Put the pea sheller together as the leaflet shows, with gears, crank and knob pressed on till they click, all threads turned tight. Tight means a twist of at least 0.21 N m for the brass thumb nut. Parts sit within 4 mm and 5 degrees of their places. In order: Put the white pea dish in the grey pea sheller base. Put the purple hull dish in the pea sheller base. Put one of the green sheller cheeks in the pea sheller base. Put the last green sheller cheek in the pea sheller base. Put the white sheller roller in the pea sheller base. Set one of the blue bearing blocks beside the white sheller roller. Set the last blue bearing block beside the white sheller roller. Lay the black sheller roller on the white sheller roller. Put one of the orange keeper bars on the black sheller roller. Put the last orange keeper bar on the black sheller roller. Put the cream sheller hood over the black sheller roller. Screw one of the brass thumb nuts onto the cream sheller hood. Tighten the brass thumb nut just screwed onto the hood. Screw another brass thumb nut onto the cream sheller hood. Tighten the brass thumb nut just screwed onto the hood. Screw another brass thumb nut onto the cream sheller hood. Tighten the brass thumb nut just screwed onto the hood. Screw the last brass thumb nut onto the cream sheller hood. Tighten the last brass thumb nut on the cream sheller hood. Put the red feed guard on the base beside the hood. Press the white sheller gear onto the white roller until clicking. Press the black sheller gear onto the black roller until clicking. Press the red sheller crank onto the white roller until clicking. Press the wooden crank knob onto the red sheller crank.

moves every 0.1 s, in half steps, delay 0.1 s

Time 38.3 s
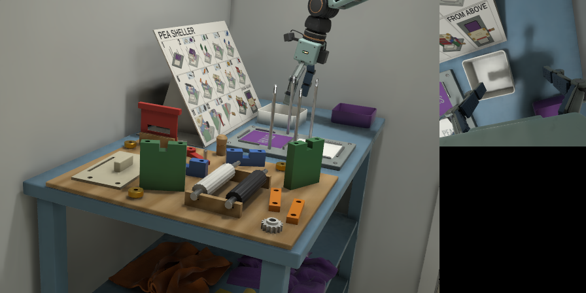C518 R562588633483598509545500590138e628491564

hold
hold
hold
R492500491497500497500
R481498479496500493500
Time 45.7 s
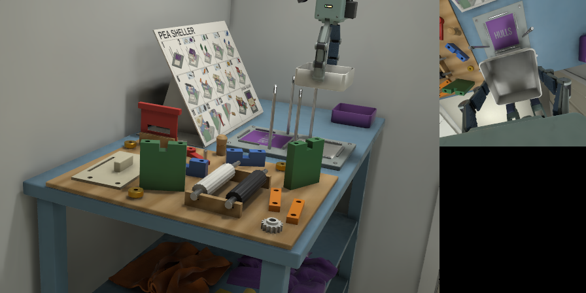C518 R564560555500600500541500591115e637451524

R500600500
R503594500
R500582500
R500560500500500500500
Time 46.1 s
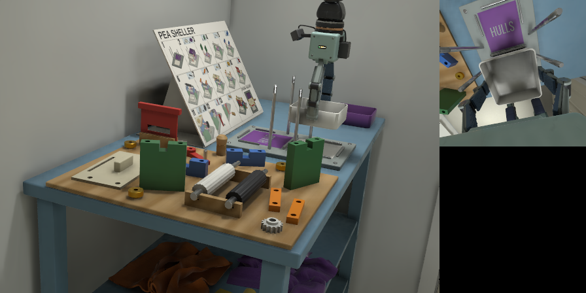C518 R564580555499600500541501591115e629458528

R503544500
R503524500
R500510500
hold
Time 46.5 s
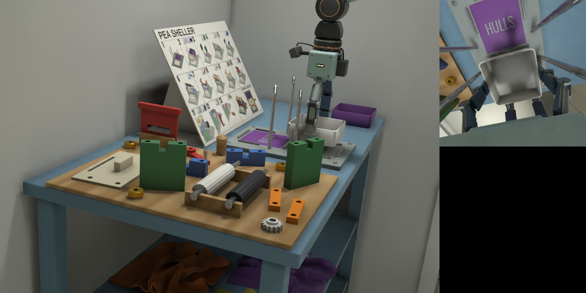C518 R564586555499600500541501591115e627460530

hold
hold
R500500500
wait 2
R500502500
R503506500
R503510500
R503510500
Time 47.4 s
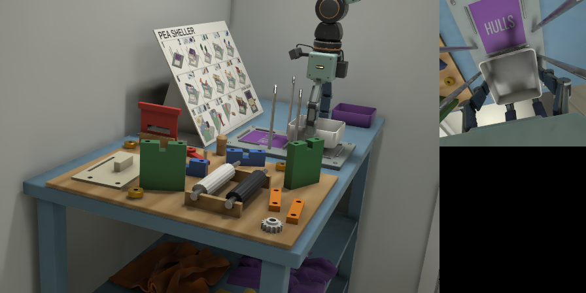C518 R565587555499600500541501591115e626461530

R501510499
R500508500
R500508500
R500508500
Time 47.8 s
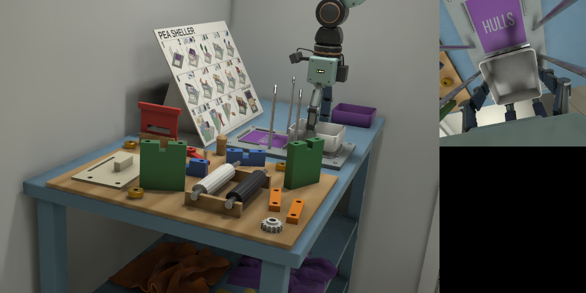C518 R565590555499600500541501591115e625462530

R500510500
R500510500
R500510500
R500508500
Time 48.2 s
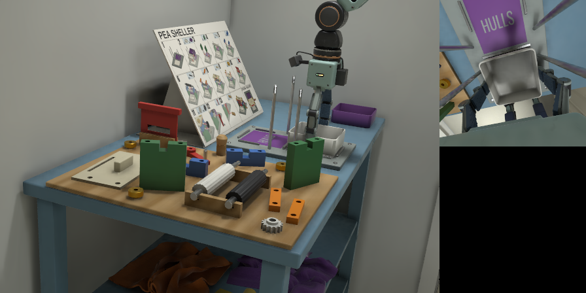C518 R565592555499600500541501591115e625462531

R500506500
hold
R500500500
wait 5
R500500500500500500523
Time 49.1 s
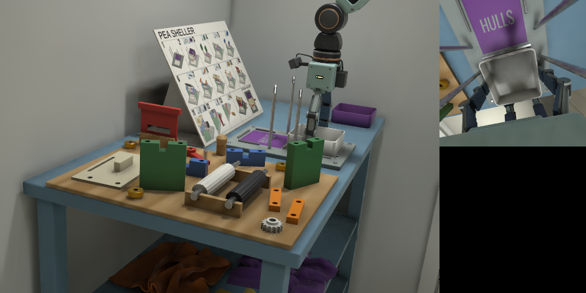C518 R565592555499600500541501591115e624463531

hold
hold
hold
hold
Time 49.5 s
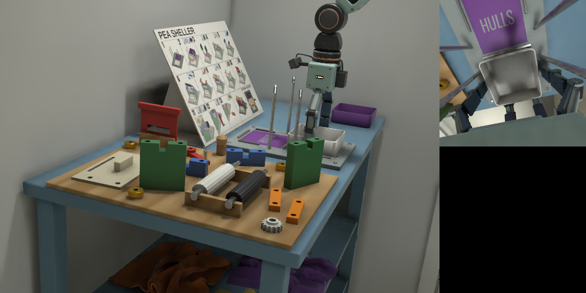C518 R565592555499600500541501591138e624463531

hold
hold
R500492500
R501478501
R508468515
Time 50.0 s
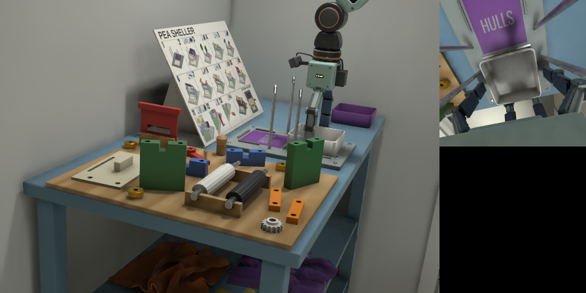C518 R565591555499600500541501591138e624463531

R518464535
R532472563500500500500
R545488583
R553498595
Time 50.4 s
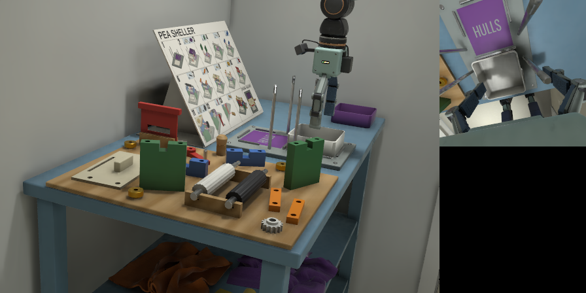C518 R570585565499600500541500591138e629460532

R552500596
R552500596
R554500599
R553500598
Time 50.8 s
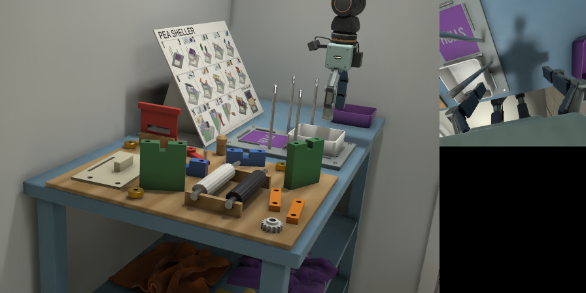C518 R583585589499600499541501591138e636462544

R552500596
R552500596
R552500596
R552500596
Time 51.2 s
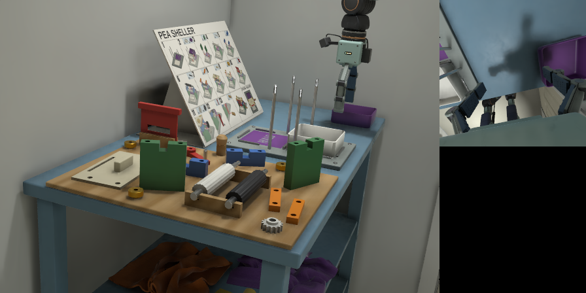C518 R594584610499600499541501591138e641467555

R552500596
R549498590
R545500583
R532508563
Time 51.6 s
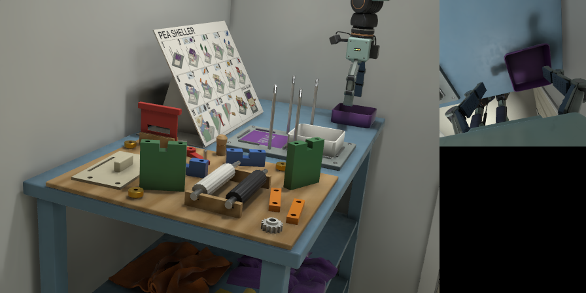C518 R605584630499600499541501591138e646475564

R522518542
R512518522501498499500
R504512507
R499506501
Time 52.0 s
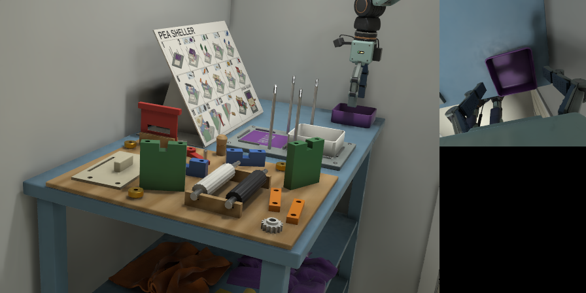C518 R608587636499600499540501591138e647479568

hold
hold
hold
hold
R499508499
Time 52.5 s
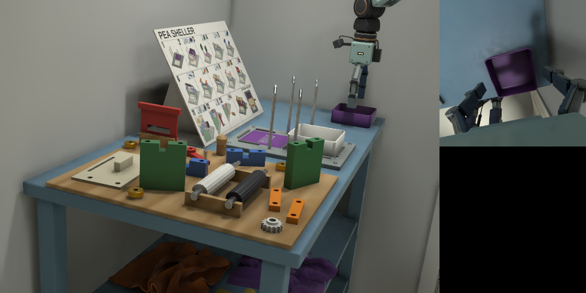C518 R608588636499600500540500591138e646480568

R500518497501502501500
R501528499
R500532500
R500528500
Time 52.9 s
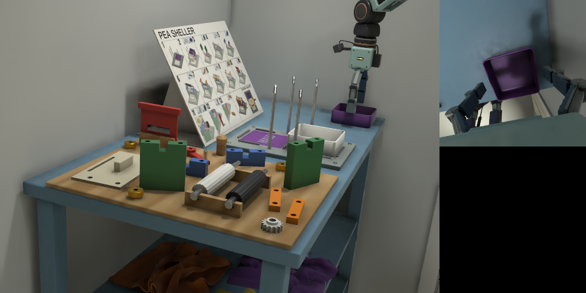C518 R608593636499600500541500591138e646482569

R500518500
R500508500
hold
hold
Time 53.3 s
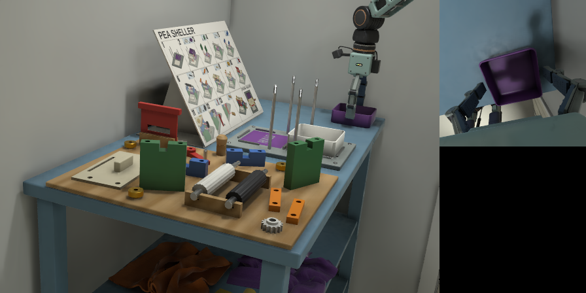C518 R607596636499600500541500591138e645483570

R500500500500500500469
hold
hold
hold
hold
